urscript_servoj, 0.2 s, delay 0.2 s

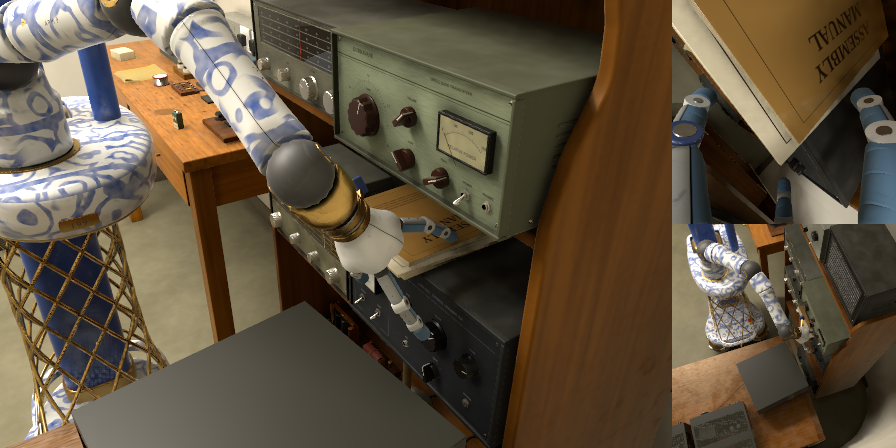R joints -35 67 -20 61 -112 -56 136, 606 403 134, -1 61 -79, 86 40 30, 142, tips 0 -82 147, 71 41 147, -71 41 147. Torso joints 587. Camera 1143 2 608, -76 41 -50, 49 87 -3
servoj([-0.6027, 1.1628, -0.3530, 1.0725, -1.9473, -0.9823, 2.3716])
rq_move(0)
set_thumb([0.000, -0.082, 0.147])
set_index([0.071, 0.041, 0.147])
set_middle([-0.071, 0.041, 0.147])
set_torso([0.587])

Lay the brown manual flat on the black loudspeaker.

servoj([-0.6223, 1.2214, -0.3683, 0.9702, -1.9554, -0.9781, 2.4557])
